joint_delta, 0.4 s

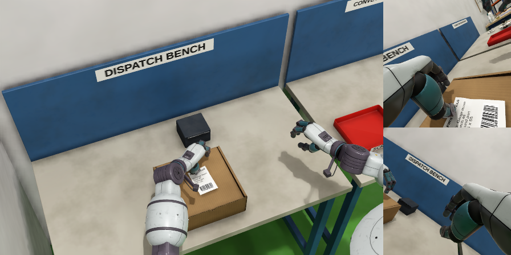R joints 39 64 -38 126 7 -46 62, 690 -267 1117, 61 10 -79, 78 12 62, 25, tips 22 35 153, 30 80 154, 6 81 155. L joints 57 30 -41 78 84 -45 -39, 845 68 999, 26 -38 -89, -52 72 -46, 49, tips 21 -23 153, 30 -93 155, 6 -93 155. Torso joints 550. Base. Camera -230 619 2610, 59 -28 -76, -45 -89 -2

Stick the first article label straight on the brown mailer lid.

R506495497495502497495501t500500501 L495496503491508505478516t496516501i500499500 T499 B500500500
